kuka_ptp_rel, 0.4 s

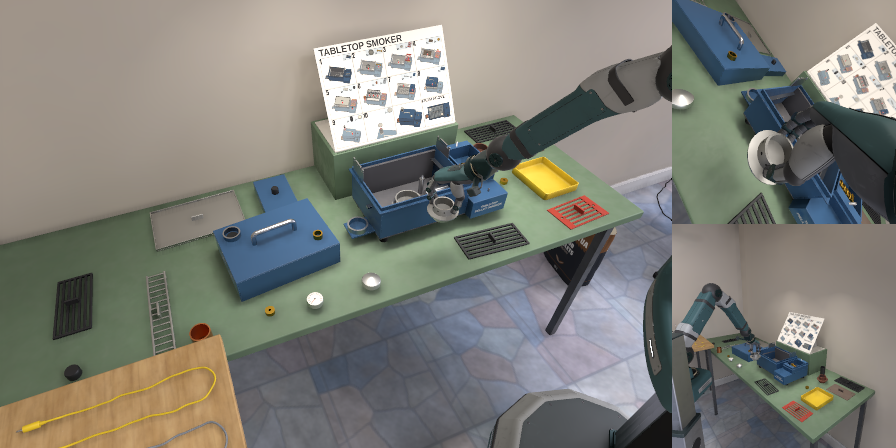R joints 21 33 111 -1 0, 598 -195 190, 1 -1 -100, 93 -36 1, 46, tips 15 16 124, 23 76 125, 5 76 125. Torso joints 650. Base. Camera 464 703 960, 32 -65 -69, -91 -42 -3

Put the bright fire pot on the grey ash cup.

PTP_REL {A1 3.14, A2 8.20, A3 -18.13, A4 10.05, A5 0.30}
GRIP(31.3)
